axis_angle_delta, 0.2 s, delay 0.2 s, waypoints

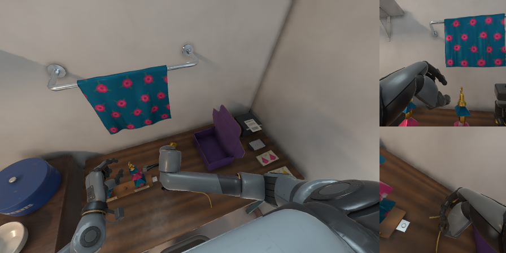R 492 -38 837, -1 4 -100, 99 -13 -2, 0, tips 17 38 108, 24 49 109, 6 45 65, -13 42 58. L 455 142 976, 70 -46 -54, -71 -38 -60, 14, tips 16 -25 123, 25 -67 125, 6 -44 75, -13 -41 66. Base. Camera 124 -26 1492, 62 -22 -75, -33 -94 0

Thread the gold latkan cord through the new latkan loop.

right position: -0.9 1.3 2.8; rotation: 0.50 0.15 -0.85 8.2; thumb: 0.0 0.4 -0.2; index: 0.0 -0.4 -0.3; middle: 0.0 0.0 0.0; ring: 0.0 0.0 0.0
left position: 0.0 0.0 0.0; gripper: 1.5; thumb: 0.0 0.0 0.0; index: 0.0 0.0 0.0; middle: 0.0 0.0 0.0; ring: 0.0 0.0 0.0
base: 0.0 0.0 0.0
